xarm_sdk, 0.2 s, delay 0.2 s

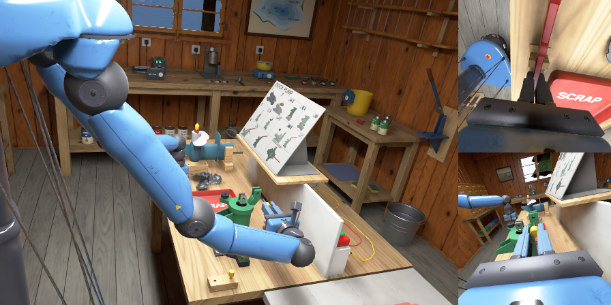R 607 -221 1016, 34 94 0, 94 -34 0, 16. L 558 272 819, -6 -16 -99, 94 -34 0, 10. Base. Camera -136 -884 1623, 59 70 -40, 79 -60 11
right.set_servo_cartesian([607.2, -220.7, 1016.3, 149.0, -89.8, 101.2])
right.set_gripper_position(146)
left.set_servo_cartesian([558.0, 272.4, 819.0, 179.9, 9.8, 70.2])
left.set_gripper_position(87)
base.move(0.0, 0.0, 0.0)

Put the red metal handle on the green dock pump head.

right.set_servo_cartesian([607.1, -220.7, 1016.4, 144.2, -89.8, 105.9])
right.set_gripper_position(0)
left.set_servo_cartesian([562.2, 258.4, 862.6, 179.7, 10.8, 73.2])
left.set_gripper_position(0)
base.move(-0.1, 0.0, 0.0)
